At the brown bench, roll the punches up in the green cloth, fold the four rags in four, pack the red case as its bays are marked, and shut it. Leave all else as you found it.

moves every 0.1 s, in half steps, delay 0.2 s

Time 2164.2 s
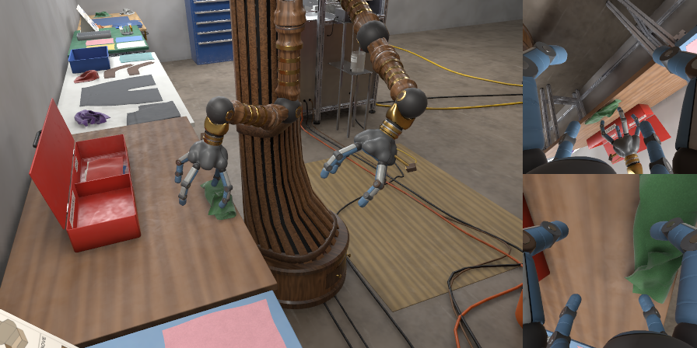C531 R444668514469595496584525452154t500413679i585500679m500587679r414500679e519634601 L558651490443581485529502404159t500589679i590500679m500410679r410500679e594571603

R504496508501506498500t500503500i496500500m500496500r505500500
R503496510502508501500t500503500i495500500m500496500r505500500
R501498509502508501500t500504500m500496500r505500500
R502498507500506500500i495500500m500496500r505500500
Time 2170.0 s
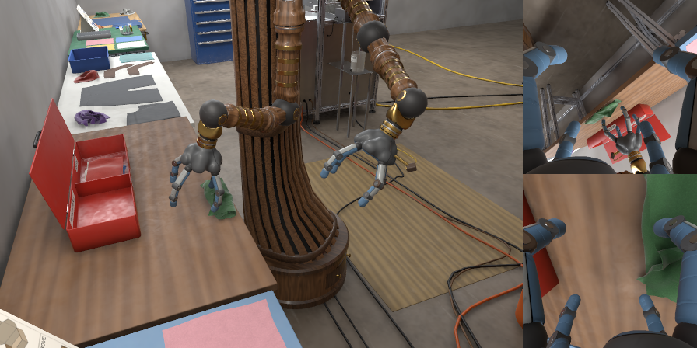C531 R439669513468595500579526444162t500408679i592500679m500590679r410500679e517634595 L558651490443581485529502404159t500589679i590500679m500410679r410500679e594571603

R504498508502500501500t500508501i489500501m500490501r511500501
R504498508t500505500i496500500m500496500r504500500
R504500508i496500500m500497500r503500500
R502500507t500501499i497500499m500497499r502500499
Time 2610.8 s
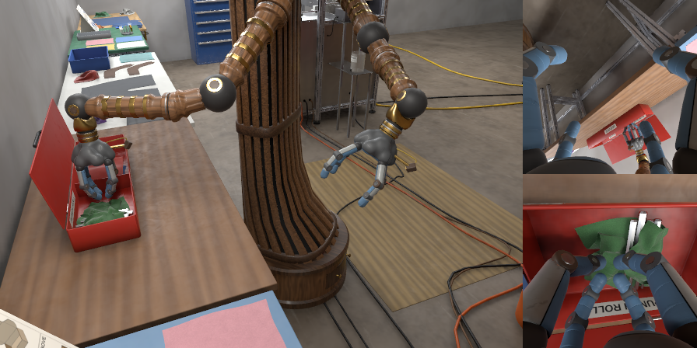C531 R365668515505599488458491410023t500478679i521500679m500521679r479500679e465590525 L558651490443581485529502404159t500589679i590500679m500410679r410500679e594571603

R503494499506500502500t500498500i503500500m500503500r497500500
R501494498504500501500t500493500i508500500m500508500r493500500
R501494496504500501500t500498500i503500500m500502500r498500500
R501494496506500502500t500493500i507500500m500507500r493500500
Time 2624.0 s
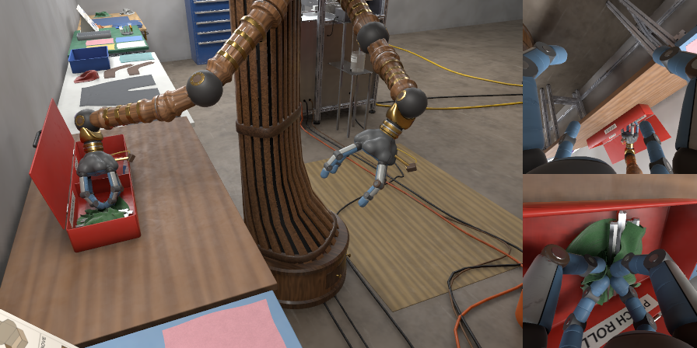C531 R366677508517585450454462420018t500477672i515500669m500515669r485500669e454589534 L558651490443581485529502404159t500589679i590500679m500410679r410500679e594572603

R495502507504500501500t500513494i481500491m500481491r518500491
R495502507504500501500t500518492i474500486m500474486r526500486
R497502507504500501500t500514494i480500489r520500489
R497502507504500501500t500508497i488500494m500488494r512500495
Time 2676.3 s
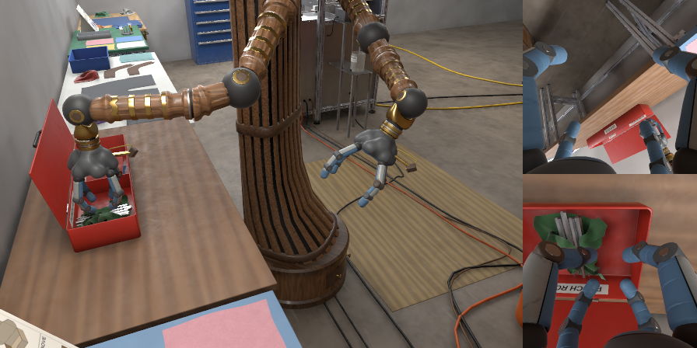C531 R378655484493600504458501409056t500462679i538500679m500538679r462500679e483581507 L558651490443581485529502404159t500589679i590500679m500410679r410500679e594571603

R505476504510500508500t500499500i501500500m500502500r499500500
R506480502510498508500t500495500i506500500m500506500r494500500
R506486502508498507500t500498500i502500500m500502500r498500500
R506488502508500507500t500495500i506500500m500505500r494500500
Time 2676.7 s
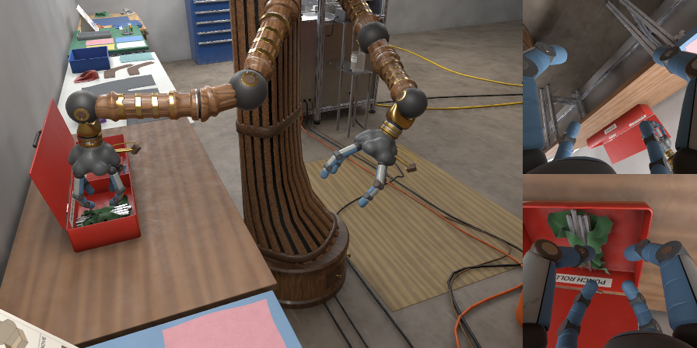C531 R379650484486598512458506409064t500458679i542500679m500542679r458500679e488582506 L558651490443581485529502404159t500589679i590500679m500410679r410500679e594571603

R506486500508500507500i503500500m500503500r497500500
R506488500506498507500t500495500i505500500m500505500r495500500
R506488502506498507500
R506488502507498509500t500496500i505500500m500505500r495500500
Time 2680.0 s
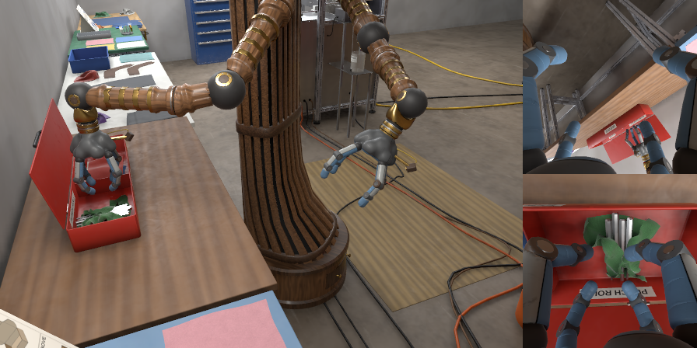C531 R367658512499600494458494409068t500455678i541500678m500542677r458500678e472585516 L558651490443581485529502404159t500589679i590500679m500410679r410500679e594571603

R491518529491500495500t500500501i502500501m500501501r499500501
R490518526491500495500t500501500i497500500m500498500r502500500
R491518524491500495500i501500501m500501501r499500501
R494518517491500495500
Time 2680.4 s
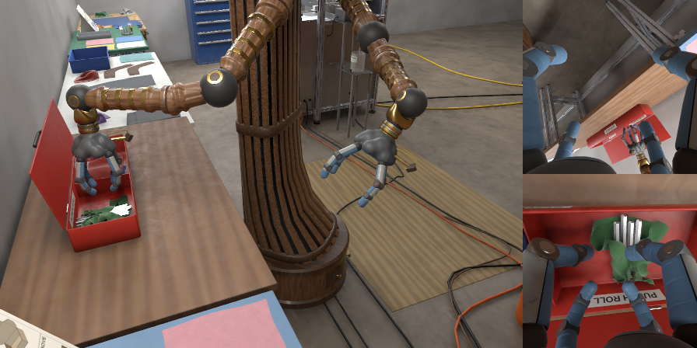C531 R365662517504599488458490410068t500456679i543500678m500543678r457500678e466584519 L558651490443581485529502404159t500589679i590500679m500410679r410500679e594571603

R498520510493500497500
R500520506494500498500
R500520506494500498500i501500500
R498518506494500500500
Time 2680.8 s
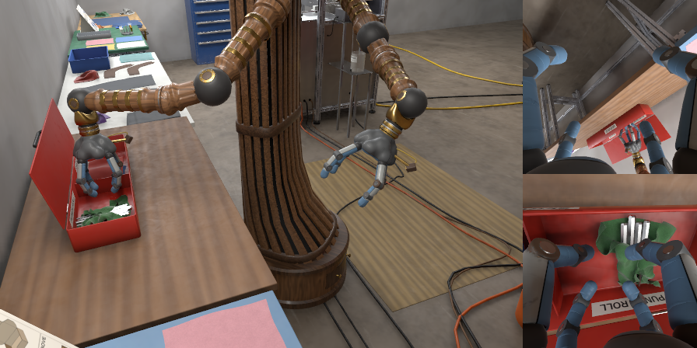C531 R364667520507598482458486410068t500456679i543500679m500543679r456500679e462585523 L558651490443581485529502404159t500589679i590500679m500410679r410500679e594571603

R498520506494500500500
R498520506494500498500
R498520506
R499514504496500499500
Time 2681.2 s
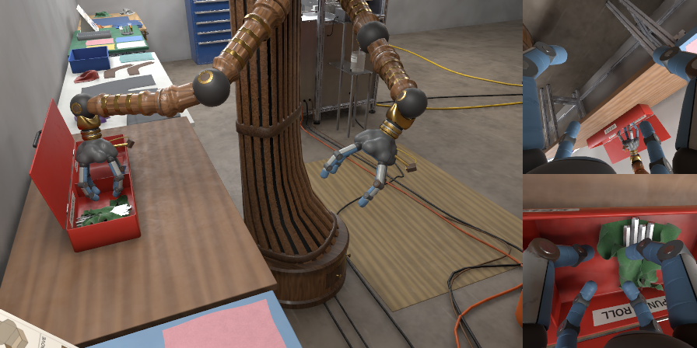C531 R364671520508597478458483411068t500456679i544500679m500544679r456500679e461586525 L558651490443581485529502404159t500589679i590500679m500410679r410500679e594571603

R501510503
R500508504
R500510504
R499510502
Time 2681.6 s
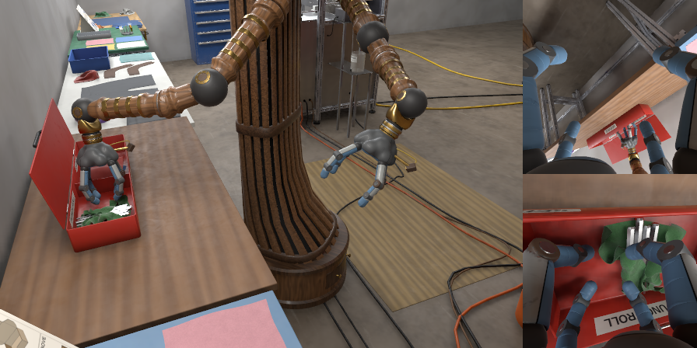C531 R364675521509596475458481411068t500456679i544500679m500544679r456500679e459587527 L558651490443581485529502404159t500589679i590500679m500410679r410500679e594571603

R499508502e496496499
R499508504
R499506502
R499504502
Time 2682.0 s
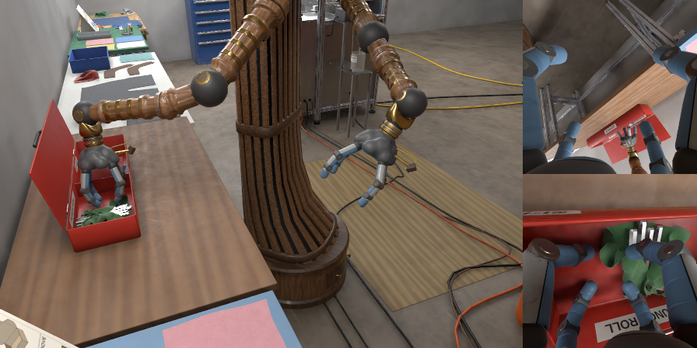C531 R364677521509596475458481411068t500456679i544500679m500544679r456500679e459587527 L558651490443581485529502404159t500589679i590500679m500410679r410500679e594571603

hold
hold
hold
R502498501496500499500
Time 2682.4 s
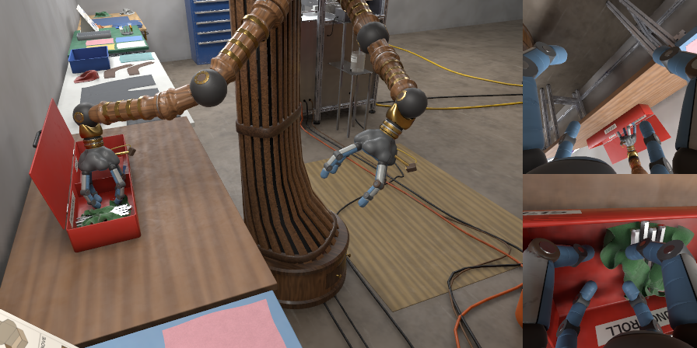C531 R364678521509597475458482411068t500456679i544500679m500544679r456500679e458587528 L558651490443581485529502404159t500589679i590500679m500410679r410500679e594572603

R503496499491500496500
R501496496489500496500
R501496496489500496500
R501496496489500496500
R501494496489500496500
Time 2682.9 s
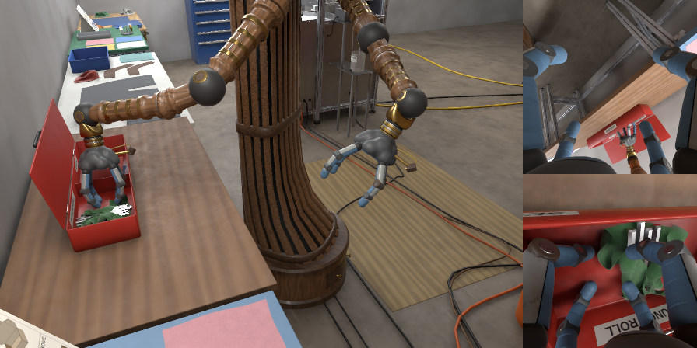C531 R364678520511595471457478412068t500456679i544500679m500544679r456500679e457586528 L558651490443581485529502404159t500589679i590500679m500410679r410500679e594572603

R501494496489500496500
R502496494489500496500
R501496496489500496500
R501496496489500496500
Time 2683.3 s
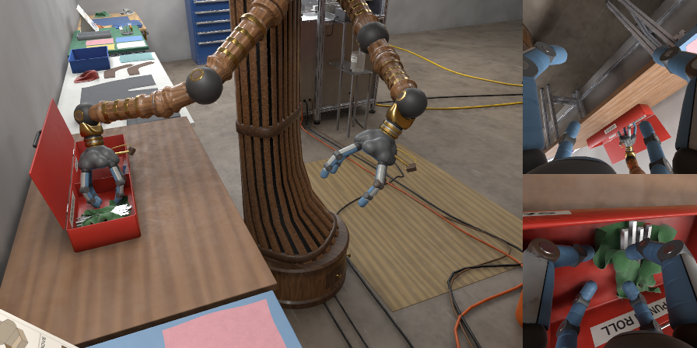C531 R365677518514592463456472414068t500456679i544500679m500544679r456500679e455586530 L558651490443581485529502404159t500589679i590500679m500410679r410500679e594572603

R503496497489500496500
R503496497489500496500
R503498497
R502498494
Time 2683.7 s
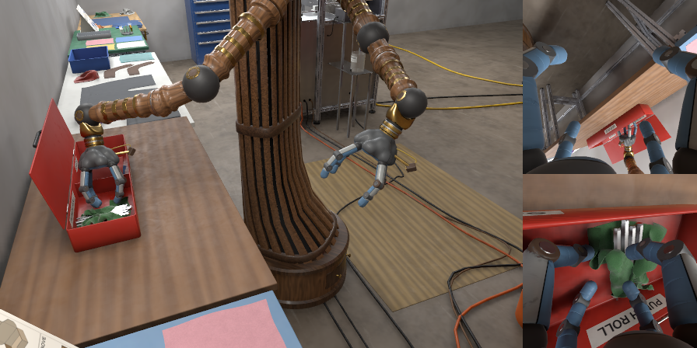C531 R366676516517588456455467417068t500456679i544500679m500544679r456500679e452585531 L558651490443581485529502404159t500589679i590500679m500410679r410500679e594572603

R503498493
R505498493
R505498493
R505498493
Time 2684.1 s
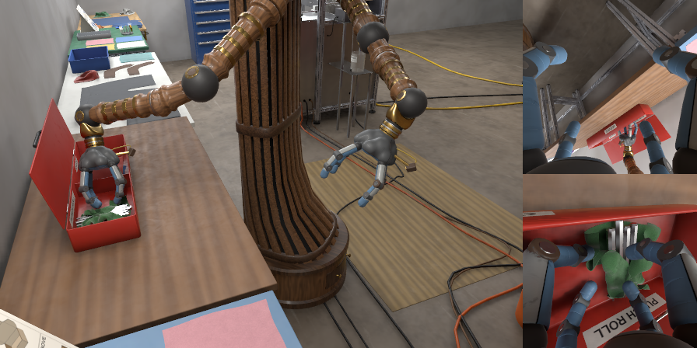C531 R366676514517587453455465418068t500456679i544500679m500544679r456500679e452585531 L558651490443581485529502404159t500589679i590500679m500410679r410500679e594572603

R503498493
R503500493
R503498493
R504498495
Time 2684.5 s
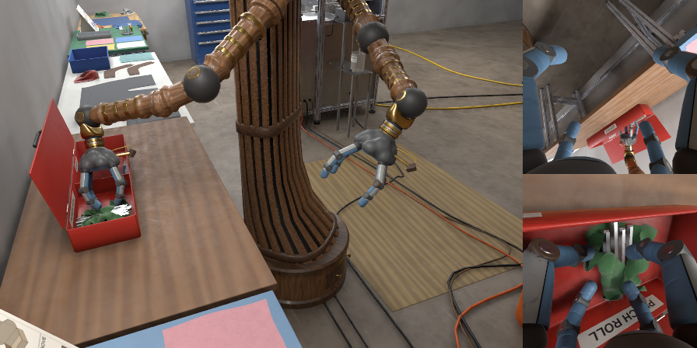C531 R367676512517587453455465418068t500456679i544500679m500544679r456500679e453585530 L558651490443581485529502404159t500589679i590500679m500410679r410500679e594572603

R501498498
hold
hold
hold
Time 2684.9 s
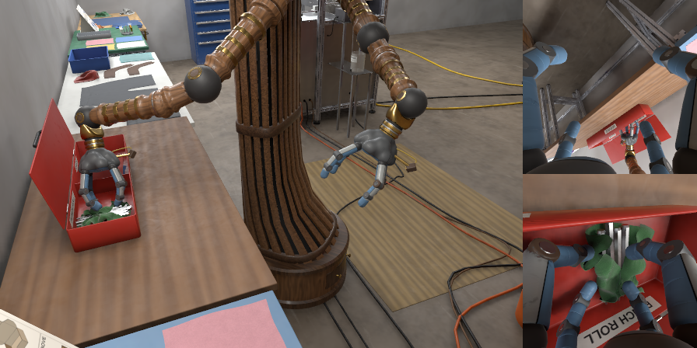C531 R368676511517587453455465418068t500456679i544500679m500544679r456500679e454585530 L558651490443581485529502404159t500589679i590500679m500410679r410500679e594572603

R503498499
R503498497t500500501
R504500495
R502500494
R502498494
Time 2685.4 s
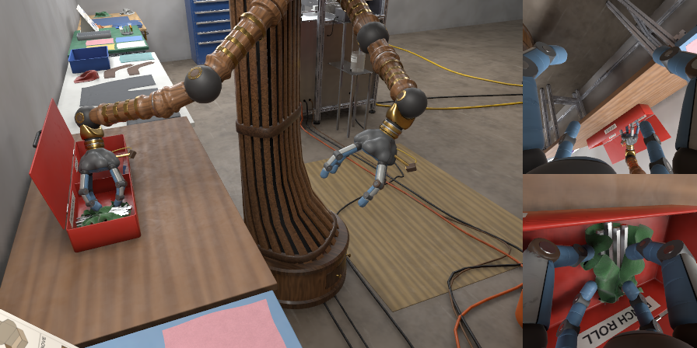C531 R368676510517587453455465418068t500456679i544500679m500544679r456500679e454585529 L558651490443581485529502404159t500589679i590500679m500410679r410500679e594572603

R502498494
R502498494t500500499
R501500496
R501500498t500501499
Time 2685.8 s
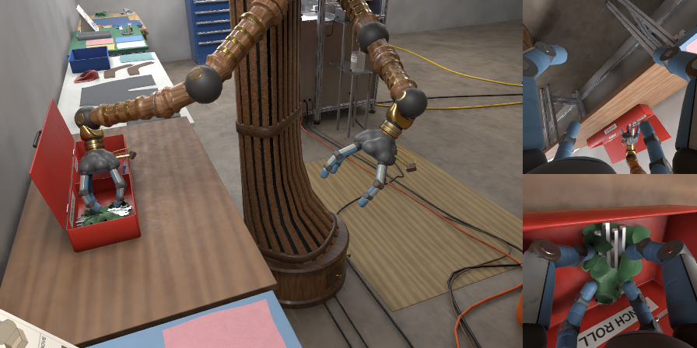C531 R368676508517587453455465418068t500456680i544500679m500544679r456500679e455585529 L558651490443581485529502404159t500589679i590500679m500410679r410500679e594572603

hold
hold
hold
R502496501r499500500e494492498
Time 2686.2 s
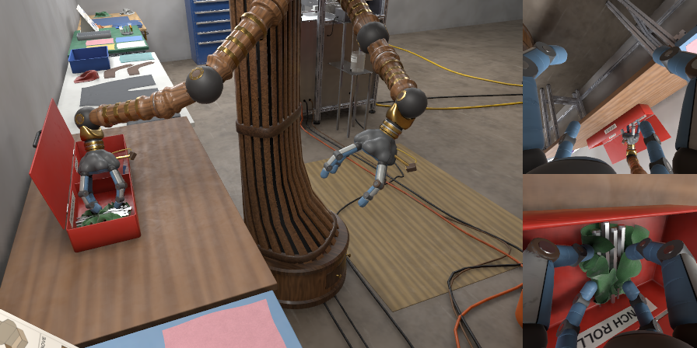C531 R369676508517587453455465418069t500455679i544500679m500544679r457500679e455585528 L558651490443581485529502404159t500589679i590500679m500410679r410500679e594571603

R502492501
R500490500t500502500
R500492500r500501500
R501490498
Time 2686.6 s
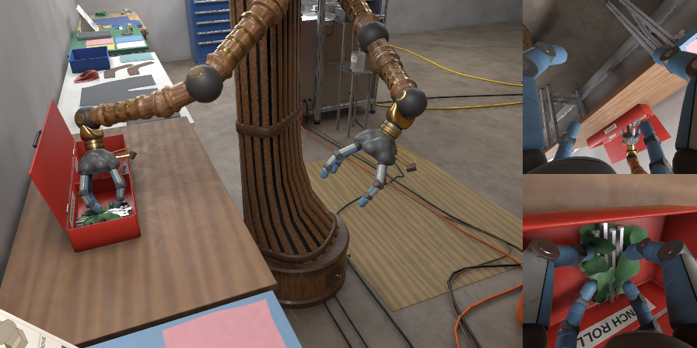C531 R369675507517587453455465418068t500456679i544500679m500544679r456499679e455584527 L558651490443581485529502404159t500589679i590500679m500410679r410500679e594571603

R501490496
R502490494t500499500
R502490494
R502492494502500501500
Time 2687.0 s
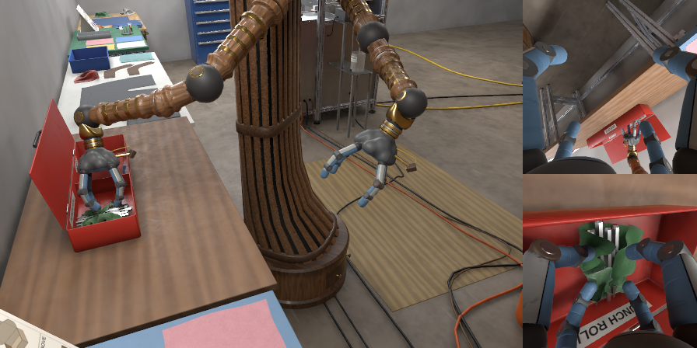C531 R369674506517587453455465418067t500457679i544500679m500544679r455500679e456583526 L558651490443581485529502404159t500589679i590500679m500410679r410500679e594571603

R504496495
R504498495504500501500
R502498494504500501500
R502496494504500501500
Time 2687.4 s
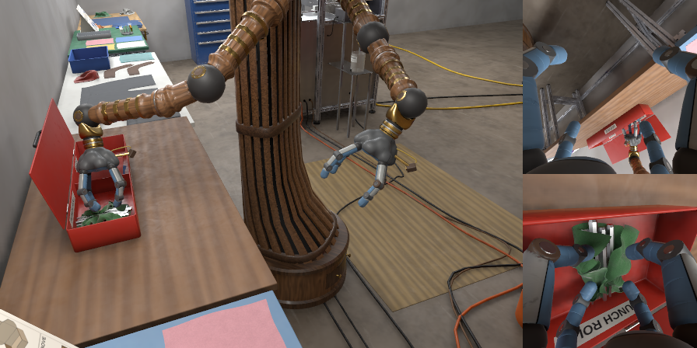C531 R370673505517587454455466417068t500456679i544500679m500544679r455500679e457583525 L558651490443581485529502404159t500589679i590500679m500410679r410500679e594571603

R502496494504500501500
R503498493504500501500
R503500493504500501500
R505500491504500501500
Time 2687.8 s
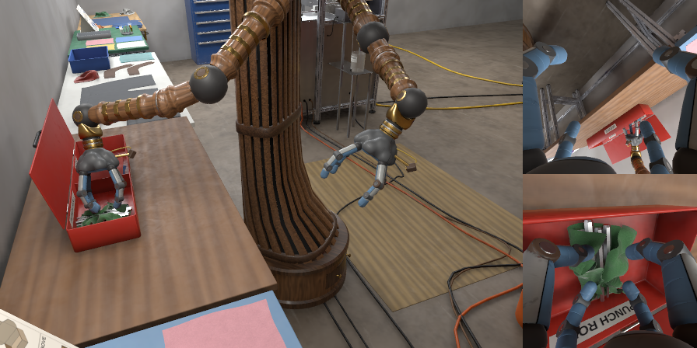C531 R370672503516589457456468416068t500456679i544500679m500544679r455500679e459583523 L558651490443581485529502404159t500589679i590500679m500410679r410500679e594571603

R505500491504500501500
R504500491506500502500
R504498491
R504498491504500501500
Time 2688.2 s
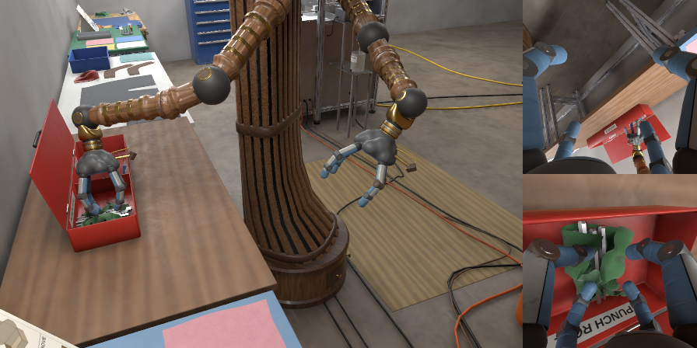C531 R371673500515591460456470415068t500456679i544500679m500544679r455500679e462583522 L558651490443581485529502404159t500589679i590500679m500410679r410500679e594571603

R504500491504500501500
R505500491504500501500
R505500491504500501500
R504500491504500501500
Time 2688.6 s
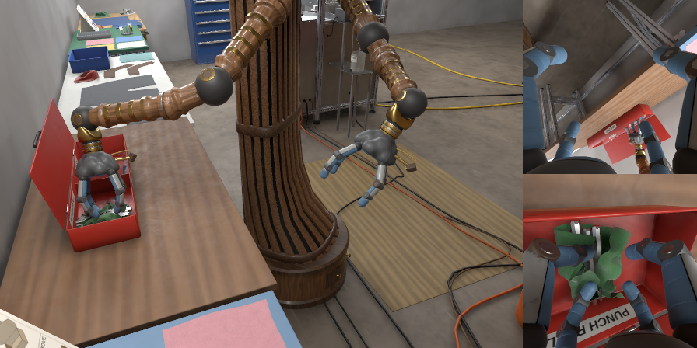C531 R372673498514592463456472414068t500456679i544500679m500544679r455500679e463583520 L558651490443581485529502404159t500589679i590500679m500410679r410500679e594571603

R504500491
R503498493502500501500
R505498493
R505498491
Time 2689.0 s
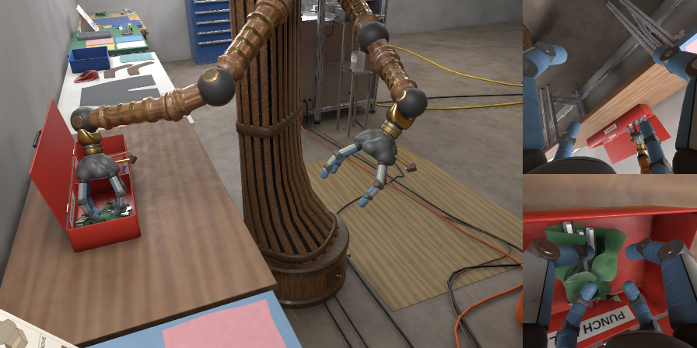C531 R373673495513593465456474414068t500456679i544500679m500544679r455500679e465583519 L558651490443581485529502404159t500589679i590500679m500410679r410500679e594571603

R504500491502500501500
R504500491
R505498491
R505498493502500501500
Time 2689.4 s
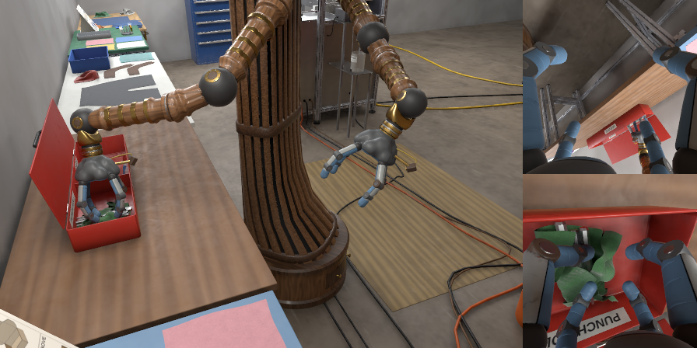C531 R374673493512594467457475413068t500456679i544500679m500544679r455500679e467583518 L558651490443581485529502404159t500589679i590500679m500410679r410500679e594571603

R503498493e500492494
Rr501499500
R500498500
Rr501500500
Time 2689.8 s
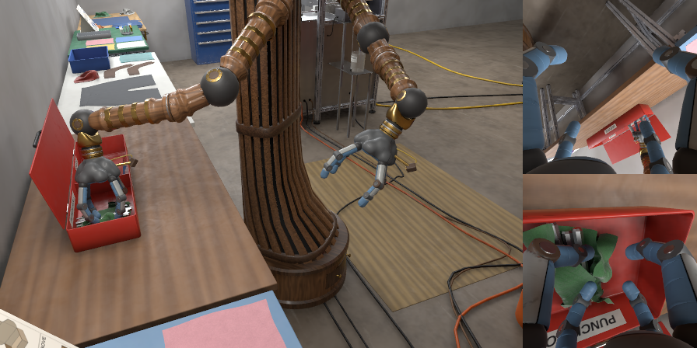C531 R375673491512594468457476413068t500456679i544500679m500544679r455500679e468583517 L558651490443581485529502404159t500589679i590500679m500410679r410500679e594572603

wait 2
R500492500502500501500
R501486498504500501500
R503484497506500502500
R503486499506500502500
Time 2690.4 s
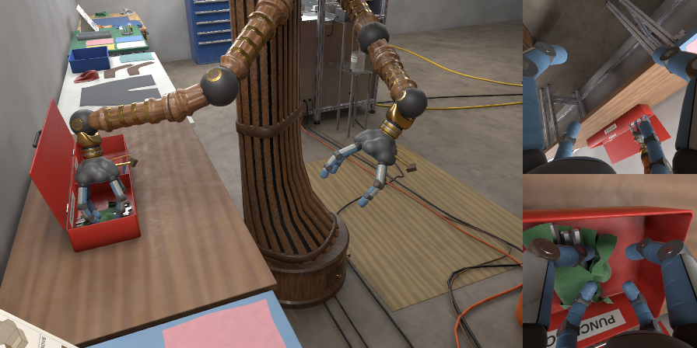C531 R375673491512594468457476413068t500456679i544500679m500544679r456500679e468582516 L558651490443581485529502404159t500589679i590500679m500410679r410500679e595572603

R501486498506500502500
R501484496506500502500
R501480496509500504500
R503478497511500504500
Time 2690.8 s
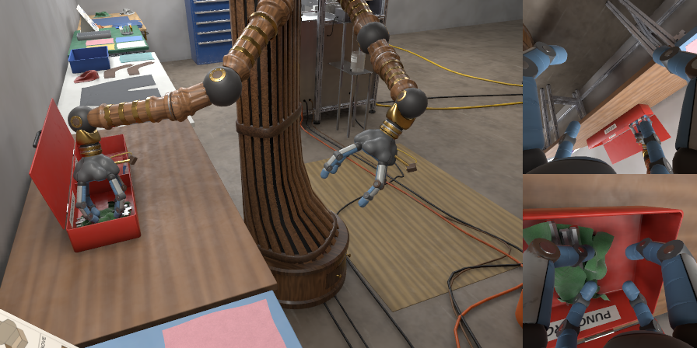C531 R375670490510596472457479412068t500456679i544500679m500544679r456500679e470582514 L558651490443581485529502404159t500589679i590500679m500410679r410500679e595572603

R503480497511500504500
R501480496511500504500
R501478496511500504500
R501478496511500504500
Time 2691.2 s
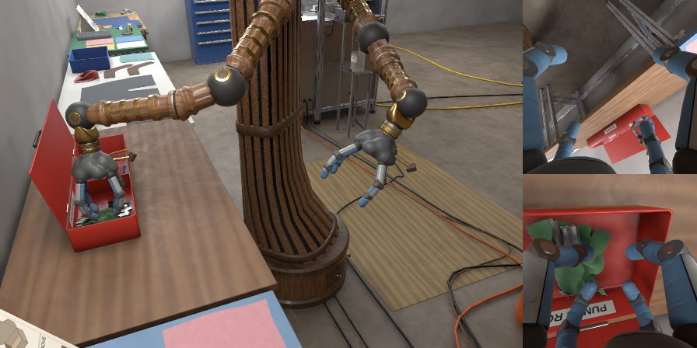C531 R376666488507598480458485411068t500456679i544500679m500544679r456500679e473581512 L558651490443581485529502404159t500589679i590500679m500410679r410500679e595572603

R501480496511500504500
R503480497513500505500t500498500i502500500m500502500r498500500
R506478496514500507500
R506476496514500509500t500498500i502500500m500503500r497500500
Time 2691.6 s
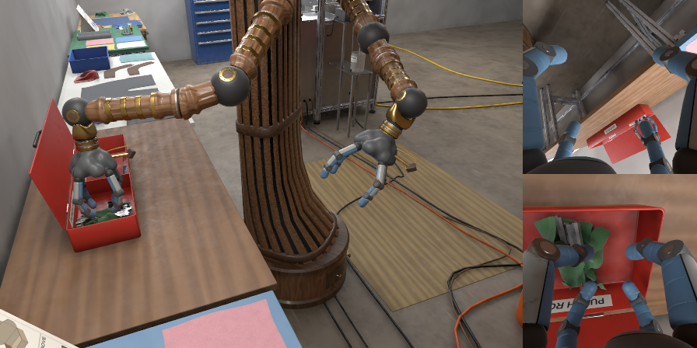C531 R376662487504599488458491410068t500456679i544500679m500544679r456500679e476580510 L558651490443581485529502404159t500589679i590500679m500410679r410500679e595572603

R507474494514500509500t500498500i502500500e522494487
R507474494513500511500t500498500i502500500m500503500r497500500
R507474492515500512500t500498500i502500500
R508476495515500512500t500498500i503500500m500503500r498500500
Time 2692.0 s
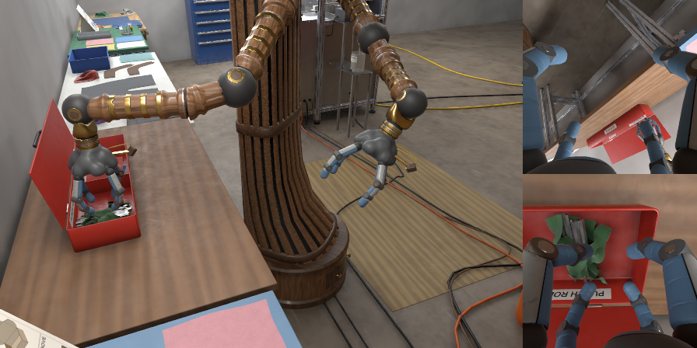C531 R377657486498600499458498409073t500454679i546500679m500546679r454500679e481580508 L558651490443581485529502404159t500589679i590500679m500410679r410500679e595572603

R507476494515498512500t500498500r498500500
R507476494514500509500t500498500i502500500m500502500r498500500
R506478496512500509500t500497500i503500500m500503500r497500500
R506484500508498507500
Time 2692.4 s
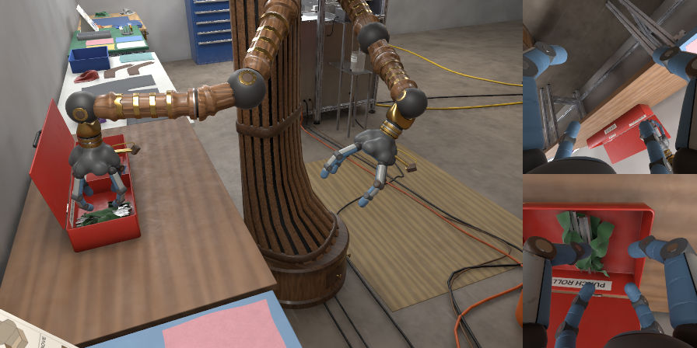C531 R379652484488599510458504409079t500451679i549500679m500549679r451500679e487581506 L558651490443581485529502404159t500589679i590500679m500410679r410500679e595572603

R506488502506498507500t500497500i503500500m500503500r497500500
R506488502508500507500
R506488502508500507500t500496500i504500500m500504500r496500500
R506488500505498508500t500498500i502500500m500502500r498500500
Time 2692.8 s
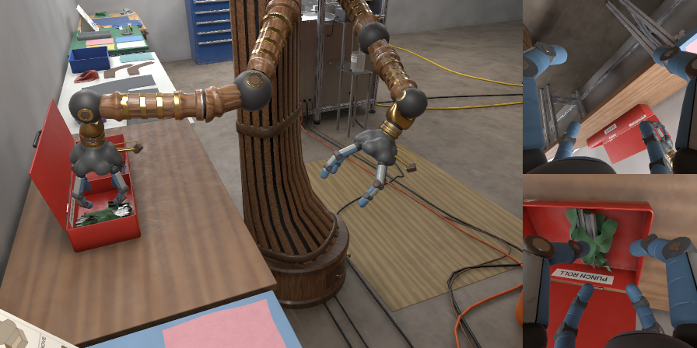C531 R380648484482597516459508409085t500448679i552500679m500552679r448500679e491583505 L558651490443581485529502404159t500589679i590500679m500410679r410500679e595572603

R506488500505498508500t500496500i504500500m500504500r496500500
R506488502508498507500t500498500m500502500
R506488502508498507500t500496500i504500500m500504500r495500500
R506490502506500507500r497500500
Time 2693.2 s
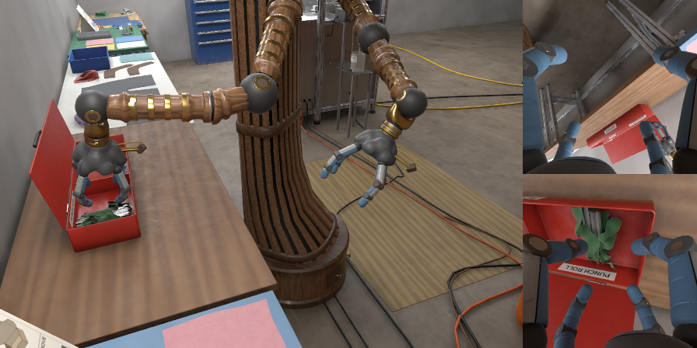C531 R381645483476595521459510409092t500444679i555500679m500555679r445500679e495585505 L558651490443581485529502404159t500589679i590500679m500410679r410500679e595572603

R503492503
R501496503502500501500
R499498502
hold
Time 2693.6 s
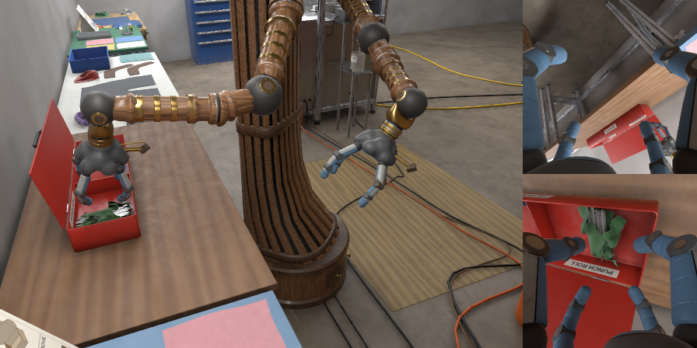C531 R382643483472593525459512410099t500441679i559500679m500559679r441500679e498586506 L558651490443581485529502404159t500589679i590500679m500410679r410500679e595572603

R498498506498500499500t500503500i497500500m500497500r503500500
R494502517495500496500t500504499i494500499m500494499r506500499
R488508527492500493500t500502500i497500500m500498500r502500500
R484510532490502492500t500501500i498500500m500499500r502500500e478492500
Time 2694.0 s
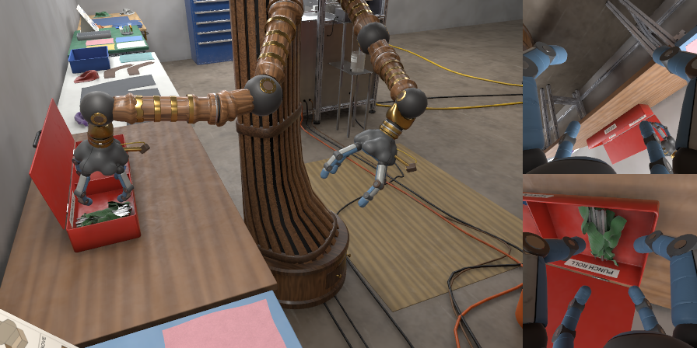C531 R382643483472593525459512410098t500441679i559500679m500559679r441500679e498586506 L558651490443581485529502404159t500589679i590500679m500410679r410500679e595572603

R484508532490502492500t500507499i490500498m500491498r509500498e478490500
R484508532492500493500t500502500i497500500m500498500r502500500e476492502
R484510532492500493500t500504500i495500500m500496500r504500500
R484510532490502492500t500503501i497500501m500497501r503500501
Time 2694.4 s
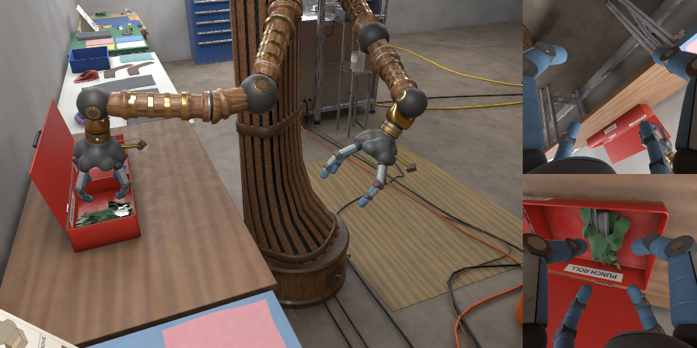C531 R379646489478595520459509409089t500445679i553500679m500554678r446500678e494585506 L558651490443581485529502404159t500589679i590500679m500410679r410500679e594572603

R486510533491502490500t500507500i495500500m500494500r507500500
R484508532491500490500t500505500i495500500m500496500r504500500
R484508532490500492500t500507500i495500500m500494500r505500500
R484510532492502493500i495500500r504500500
